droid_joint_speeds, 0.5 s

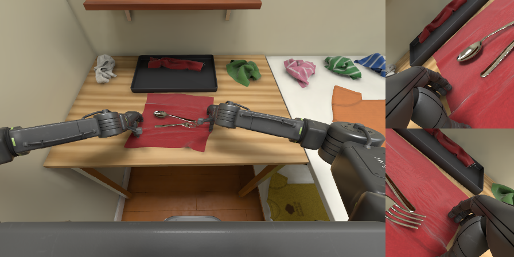R joints 56 35 -85 102 22 -64 80, 529 -73 863, 4 11 -99, 100 2 4, 72, tips 14 -4 104, 18 80 105, 3 80 105, -10 81 102, -23 82 89. L joints 63 60 -96 112 24 -50 78, 493 224 863, 3 -4 -100, -100 5 -3, 60, tips 16 -4 105, 18 -77 105, 4 -77 105, -10 -78 102, -23 -77 91. Torso joints 780. Base. Head 0 57. Camera 121 1 1436, 54 0 -84, 0 -100 0

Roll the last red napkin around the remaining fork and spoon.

[0.03, 0.03, 0.00, -0.06, 0.08, 0.14, -0.13, 0.33, -0.003, 0.004, -0.002, 0.000, 0.000, 0.000, 0.000, 0.000, 0.000, 0.000, 0.000, 0.000, 0.000, 0.000, 0.000, -0.05, -0.02, 0.02, 0.07, -0.08, -0.13, 0.13, 0.20, -0.006, 0.004, -0.001, 0.000, 0.000, 0.000, 0.000, 0.000, 0.000, 0.000, 0.000, 0.000, 0.000, 0.000, 0.000, 0.000, 0.000, 0.000, 0.000, 0.00, 0.00]
